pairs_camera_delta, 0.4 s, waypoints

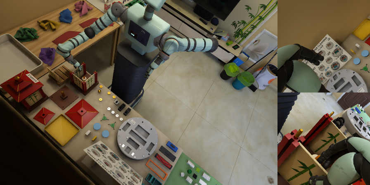R -504 -195 1347, -21 42 88, 85 52 -5, 24, tips 13 21 105, 19 59 105, 5 58 104. L 73 -124 992, -22 49 84, 58 -63 52, 81, tips 13 10 103, 18 -89 104, 3 -90 105. Base. Camera 1320, 22 -48 -85

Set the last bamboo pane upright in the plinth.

R: position x=+1 y=-4 z=-7 rotation rx=+0.0 ry=+0.1 rz=+0.2 grip=+3 thumb thumb_x=-1 thumb_y=-2 thumb_z=-1 index index_x=+0 index_y=+1 index_z=+0 middle middle_x=+1 middle_y=+1 middle_z=+1 | L: position x=+0 y=+0 z=+0 rotation rx=-0.1 ry=+0.0 rz=+0.0
